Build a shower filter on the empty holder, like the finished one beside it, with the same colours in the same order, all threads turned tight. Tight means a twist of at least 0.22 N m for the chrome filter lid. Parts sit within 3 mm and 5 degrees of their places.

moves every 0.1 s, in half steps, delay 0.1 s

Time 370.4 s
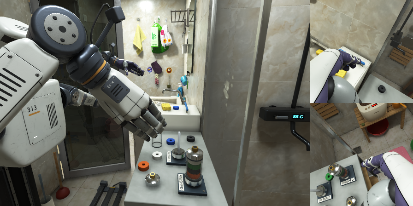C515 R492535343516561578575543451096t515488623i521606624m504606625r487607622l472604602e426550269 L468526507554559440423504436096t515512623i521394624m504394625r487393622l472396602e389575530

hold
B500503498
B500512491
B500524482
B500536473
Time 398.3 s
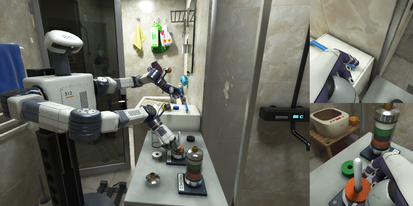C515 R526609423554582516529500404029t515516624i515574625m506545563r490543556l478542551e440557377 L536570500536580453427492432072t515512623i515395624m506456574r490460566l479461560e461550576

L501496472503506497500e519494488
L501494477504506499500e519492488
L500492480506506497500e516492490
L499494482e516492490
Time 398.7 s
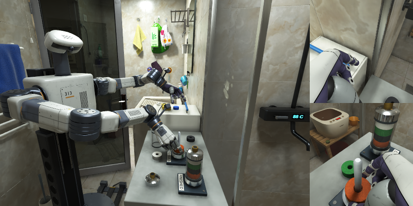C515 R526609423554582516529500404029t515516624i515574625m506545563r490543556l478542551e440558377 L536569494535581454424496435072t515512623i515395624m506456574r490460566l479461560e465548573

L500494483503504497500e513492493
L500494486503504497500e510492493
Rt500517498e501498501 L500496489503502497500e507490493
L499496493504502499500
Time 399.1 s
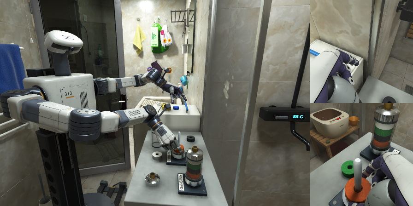C515 R527609423554582516529500404029t514516624i515574625m506545563r490543556l478542551e440557377 L536568491536582455423499436072t515512623i515395624m506456574r490460566l479461560e467547572

L500496494
hold
hold
hold
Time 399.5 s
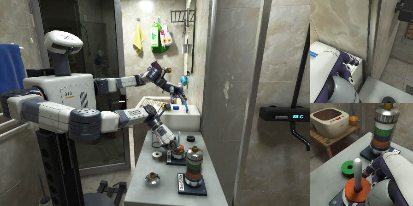C515 R526608423554582516529500404029t514516624i515574625m506545563r490543556l478542551e440557377 L536568491536582455423500437072t515512623i515395624m506456574r490460566l479461560e468546571

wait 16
Rt501511498i502489498 L506524492t500492502i500514502
R497500500t500503500i500497500 L515550483t500488502i500516502
Rt500498500i500501500 L522578474t500488501i500508501
R494498497t500496500i500503500 L526594469t500491500i500504500
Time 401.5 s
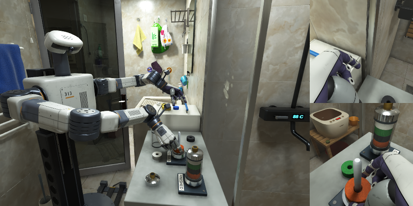C515 R526608423554582516529500404030t514515624i515575625m506545563r490543556l478542551e440557377 L538574488536582455422500437055t515503625i515408626m506456574r490460566l479461560e470548569

R482486487500496500500t500494500i500507500m500500501r500500501l500500501 L528604468500500497500t500493501i500510501m500501499r500500499l500500499e526522472
R468472475500490500500t500484500i500519500m500499505r500497503l501498503 L526604467t500498500i500502500m500501500r500501500e526522472
R456452454500484500500t501488500i500516500m500498507r500498506l500499503 L525604465t500489500i500510500m500500499r500500499
R451442437500482500500i500509500m500498508r500499504l501498505e449470403 L525600468t501475498i502521498m500500497r500500497l501500497
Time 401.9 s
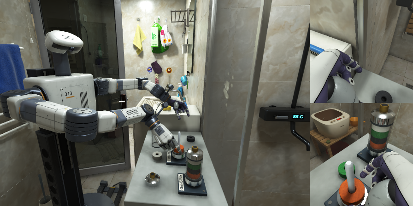C515 R522605420554582519533500406048t514504625i515589626m506544566r490541558l478541553e436554367 L544596482537582455422500437045t515496625i515413626m506457574r490460566l478461559e476554563

R452434427500480500500m500500506r500500503l500499503 L522580474t500500499i500500499m500500501r500499500l501500500
R454434425500478500500m500500504r500500502l500500503 L515558481t500510499i500488499r500500501l500500501
R455432424500478500500r500500502l500500502 L507530490t499516500r500500502
R454434425500478500500m500500501r500500502
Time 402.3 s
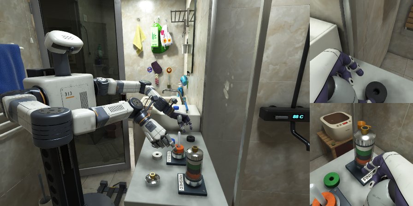C515 R512591405551582526546499411053t515500624i515593626m506543573r490541563l478540557e422546348 L548611477536582456422500437041t515492624i515414625m506457574r490460565l479461559e479559558

R454434425500480500500r500500502
R456438428501482501500r500500502l501500501
R466450441501488501500
R476464457500492500500
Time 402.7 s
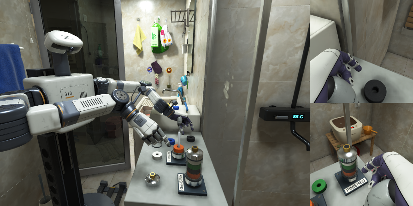C515 R502578390546582533558500418053t515500624i515593626m506543574r490541565l479540559e406541334 L548611477537582455422501437048t515497625i515411625m506457574r490460566l478461560e479559558

R488482478
R497494494
hold
hold
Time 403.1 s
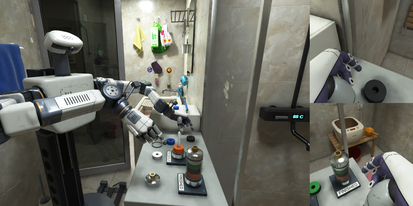C515 R500575386546582534560500420053t515500624i515593626m506543574r490541565l479540559e402540333 L548611477537582456423500437048t515497625i515411625m506457574r490460566l478461560e479559558

hold
L504512493t500496500i499507501
L512526486
L516536482i500506500
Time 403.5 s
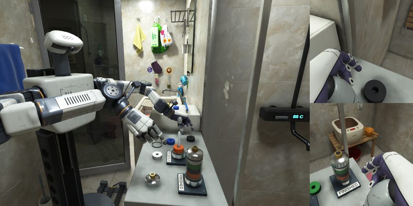C515 R500574386546582534560500420053t515500624i515593626m506543574r490541565l479540559e402540333 L548613476537582455422501437044t515495625i515414625m506457574r490460566l478461560e480560556

L516536482t500497500i500504500
L512530483t500497500i500504500
L509522489t500497500i500505500e510504482
L504512493t500497500i500505500
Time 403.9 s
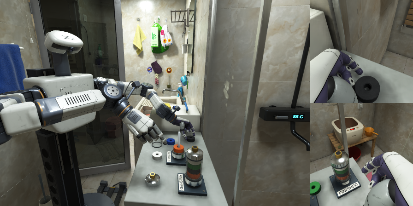C515 R500575386546582534560500420053t515500624i515593626m506543574r490541565l479540559e403540333 L551620472537582456422500437037t515491625i515420626m506457574r490460566l478461560e482563552

Lt500496500i500505500
Lt500496500i500505500
Lt500496500i500506500
Lt500496500i500506500
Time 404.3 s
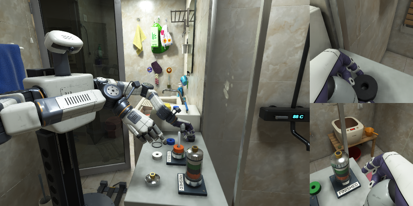C515 R500575386546582534560500420053t515500624i515593626m506543574r490541565l479540559e403540333 L552621472537582456423501437030t515487625i515426626m506457574r490460566l478461560e483563551

Lt500498500i500503500
Lt501491499i501508498m500500498r500500499l501500499
Lt502485498i502514497m500500497r500500497l501500497
Lt501483497i502516496m500500497
L496490493t501482497i502517496m500500497r500500497l501500497
